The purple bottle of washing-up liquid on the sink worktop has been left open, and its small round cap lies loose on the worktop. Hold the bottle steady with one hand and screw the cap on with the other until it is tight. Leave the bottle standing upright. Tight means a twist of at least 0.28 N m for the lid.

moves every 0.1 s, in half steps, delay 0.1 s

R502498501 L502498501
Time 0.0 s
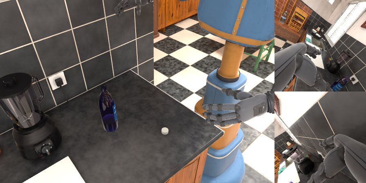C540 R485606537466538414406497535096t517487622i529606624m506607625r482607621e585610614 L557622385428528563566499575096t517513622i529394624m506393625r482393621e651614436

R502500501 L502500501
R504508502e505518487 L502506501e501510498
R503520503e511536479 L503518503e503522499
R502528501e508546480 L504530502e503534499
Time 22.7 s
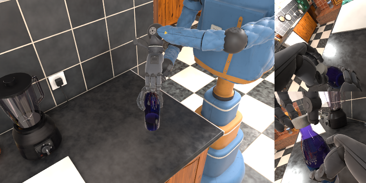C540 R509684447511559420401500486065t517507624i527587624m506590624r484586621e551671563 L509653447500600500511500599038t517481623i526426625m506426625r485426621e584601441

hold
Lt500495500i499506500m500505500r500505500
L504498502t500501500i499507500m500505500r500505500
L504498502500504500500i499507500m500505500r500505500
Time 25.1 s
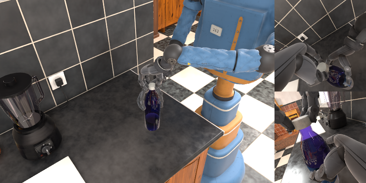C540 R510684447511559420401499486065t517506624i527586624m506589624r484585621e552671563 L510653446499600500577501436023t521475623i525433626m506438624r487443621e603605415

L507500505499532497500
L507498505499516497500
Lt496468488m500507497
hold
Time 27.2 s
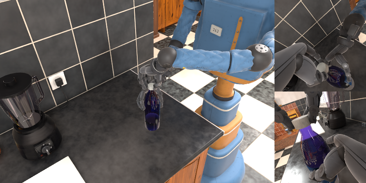C540 R509684447510560420401500487065t518506624i527586624m506589624r484585621e552671562 L509653447498600500561501421023t519475623i525433626m506437624r487443621e598607420

Ri499479498r500495500 L510496502499510497500t500501500i500499500m500499500r500499500
Ri499479498r500495500 L507496503499508497500t499501500i500499500m500499500r500498500
Ri499479498r500495500 Lt499502500i500498500m500498500r500497500
Ri499479498r500495500 Lt499502500i500498500m500498500r500497500
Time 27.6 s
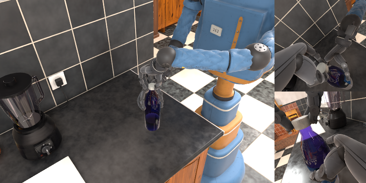C540 R510684447511559420401500486065t516506624i527586624m506589624r484585621e552671562 L510653447500600500558500419027t520477623i525431626m506435625r486442621e597607421

Ri499479498r500495499 L504492502t499506500i501493499m500493500r499491500
Ri499479498r500495499 L504480502503500503500t499509500i501490499m500488499r499485500
Ri499479498r500495500 L507466499507498505500t498512500i501487499m500485499r498481500
Ri499478498r500494500 L519458495510492508500t499508500i501492499m500488499
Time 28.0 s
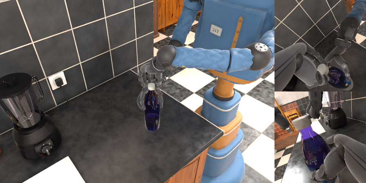C540 R510684447511559420401500486065t516506624i527586624m506590624r484586621e552671562 L510651447499600501558502418043t518484623i526423625m506425624r485430621e597606420

R501498503i499478498r500494500 L532460491512484513500t499504500m500494500r499490500
R499492502i499478498r499495500 L544474488513480516500
R493486501t503538493i499478498r499495500 L550488488515478517500
R476482501499504502500i499479498r499495500 L550492488515476515500e582518447
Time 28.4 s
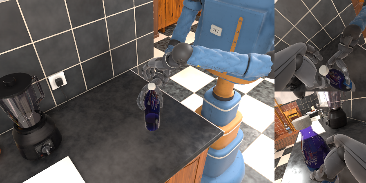C540 R509684447512560421401501486065t515506624i527586625m506590624r484586621e551671562 L517644445488599509567515427056t517490623i527417624m506416624r484417621e609608410

R456484501499506502500i499479498r499494500 L549492490515476515500
R436490504500510500500i499479498r499494499 L551492491513476516500
R422494505500512500500t505538493i499479498r499494499 L551494491513476516500
R420494504500512500500i499479498r499494500 L549492490515476515500
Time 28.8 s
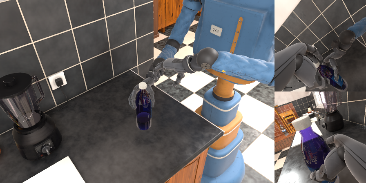C540 R497682447507560420400500492065t515506623i527586625m506590624r484586621e547669560 L527643442473595516576531443056t517490623i527417624m506417624r484417621e628611399

R418494505499514502500i499479498r499494500 L547494491514478514500
R418494505499514502500i499478498r499494500e467476476 L542494493510482513500
R417496507500514500500e463474474 L532494496509486510500
R415494506500514500500i499478498r499494500e466474471 L520496499506490507500
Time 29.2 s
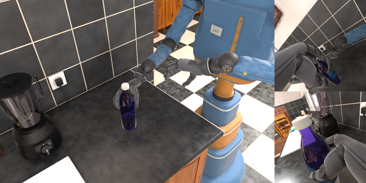C540 R478682447499560420400500501065t516506624i527586625m506590624r484586621e541665556 L536641440460590519580544459056t517490623i527417624m506417624r484417621e645614395

R422496505500512500500i499478498r499494500e472474469 L513498501503494503500
R433494505499510502500t505538493i499478498m499487499r499494500e475474470 L507496503
R448498505499508502500i499478498m499487499r499494500e480478475
R465502505500506500500i499478498m499487499r499495500e487484479
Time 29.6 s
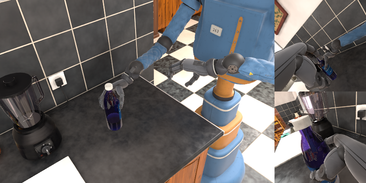C540 R462682448492560420400500510065t517506624i527586625m506590624r484586621e534660550 L538641440457588519580547463056t517490623i527417624m506417624r484417621e650615394

R481504505500506500500i499478498m499487499r499495500e493490484
R492504503i499478498m499487499r499495499
R499506502i499478498m499487499r499495499
Ri499478498r499495499
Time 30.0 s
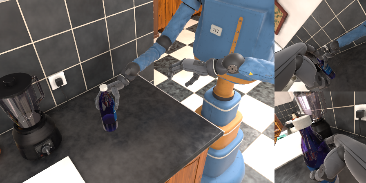C540 R457684448490559420401500513065t517506624i527587625m506590625r484586621e533657547 L538641440457588519580547463056t517490623i527417624m506417624r484417621e650615394

Ri499478498r499494500
Ri499478498r499494500
Ri499478498r499494500
Ri499478498r499494500
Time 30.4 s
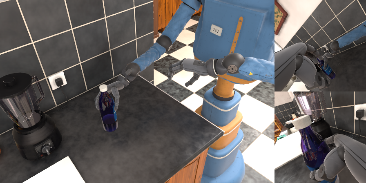C540 R457684448489559420401500513065t517506624i527587625m506590625r484586621e533658547 L538641440457588519580547463056t517490623i527417624m506417624r484417621e650615394

Ri499478498r499494500
Ri499478498r499495500
Rt503538493i499478498r499495500 L501498503
Ri499478498r499495500
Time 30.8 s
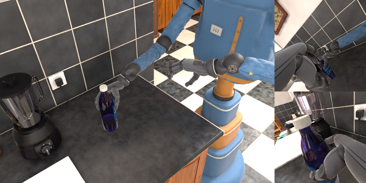C540 R457684448489559420401499513065t517506624i527587625m506590625r484586621e533658547 L538641440457588519580547463056t517490623i527417624m506417624r484417621e650615394

Ri499478498r499495500
Ri499478498r499495500
R501496503500500500500i499478498r499495500
Ri499478498r499495500
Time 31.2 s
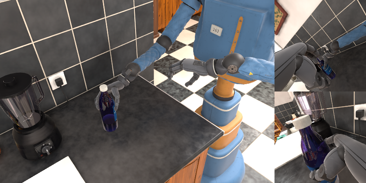C540 R457684448489559420401499513065t517506624i527587625m506590625r484586621e533658547 L538641440457588519580547463056t517490623i527417624m506417624r484417621e650615394

Ri499478498r499495500
Ri499478498r499495500
Ri499478498r499495500
Ri499478498r499495500
Ri499478498r499495500
Ri499478498r499495500
Ri499478498r499495500
Rt501524498i500486499m500492499r499497500
R502500501t500504500i500498500m500499500r500499500
R502500501500498500500t500499500i500501500m500501500r500501500
R502500501t500499500i500502500m500502500r500502500
Rt500499500i500502500m500502500r500503500
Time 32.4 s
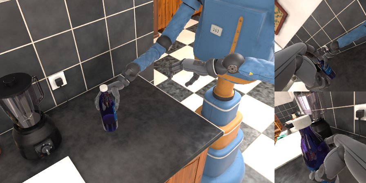C540 R457684448490560420401499512069t517504623i527588625m506591625r484587621e533657547 L538641440457588519580547463056t517490623i527417624m506417624r484417621e650615394

Rt500499500i500502500m500503500r500503500
Rt500492500i501506500m500507500r499507500
Rt500488500i501511500m500512500r499511500
R502494505500498500500t500486499i501515499m500512500r499512500
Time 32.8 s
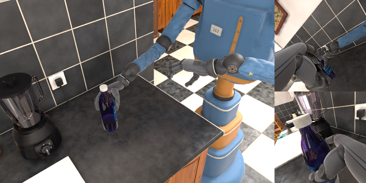C540 R457684448490560420401500512075t517501623i528591625m506595625r484590621e533657547 L538641440457588519580547463056t517490623i527417624m506417624r484417621e650615394

R504490512t500490498r499513500
R503482523500500500500m500504500r499507500
R503474534t500498500r500504499
R507466542
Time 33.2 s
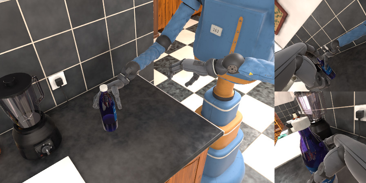C540 R458682451491560420401500512096t517487622i529606623m506607625r482606621e532659552 L538641440457588519580547463056t517490623i527417624m506417624r484417621e650615394

R509460551
R509456558r500501500
R510454560500502500500
R509456556
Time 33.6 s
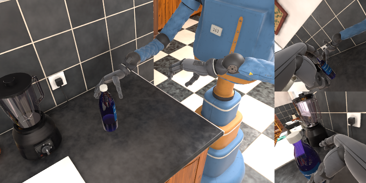C540 R459675461490560420401500512096t517487622i529606623m506607625r482607621e532660561 L538641440457588519580547463056t517490623i527417624m506417624r484417621e650615394

R508464544
R506472533e489492532
R505480524
R502488516
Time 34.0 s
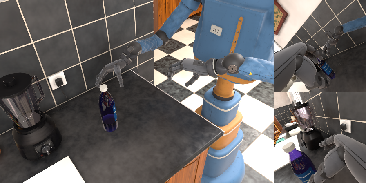C540 R460666472489560421401500513096t517487622i529606623m506607625r482607621e530659572 L538641440457588519580547463056t517490623i527417624m506417624r484417621e650615394

R501494507
hold
R502496501
hold
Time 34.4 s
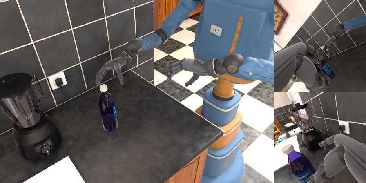C540 R460666473490560421401500513096t517487622i529606623m506607625r482607621e530659572 L538641440457588519580547463056t517490623i527417624m506417624r484417621e650615394

hold
hold
hold
hold
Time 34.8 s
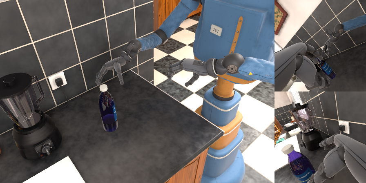C540 R460666473490560421401500513096t517487622i529606623m506607625r482607621e530659572 L538641440457588519580547463056t517490623i527417624m506417624r484417621e650615394

hold
hold
hold
hold
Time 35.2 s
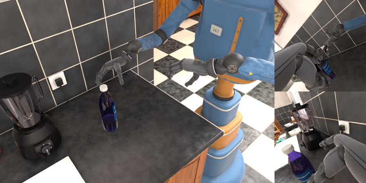C540 R460666473490560421401500513096t517487622i529606623m506607625r482607621e530659572 L538641440457588519580547463056t517490623i527417624m506417624r484417621e650615394

done
